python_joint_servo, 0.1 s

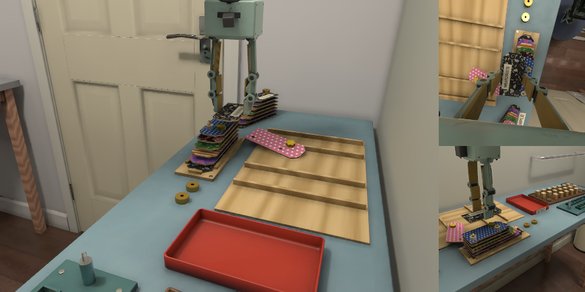R joints -47 34 100 0 46 -43, 552 564 1056, 0 0 -100, -100 -2 0, 64. Torso joints 145. Camera 808 -215 1302, -32 86 -41, 94 35 1
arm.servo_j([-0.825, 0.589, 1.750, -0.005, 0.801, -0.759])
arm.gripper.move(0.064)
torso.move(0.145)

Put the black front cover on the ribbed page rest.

arm.servo_j([-0.763, 0.604, 1.717, -0.007, 0.818, -0.819])
arm.gripper.move(0.062)
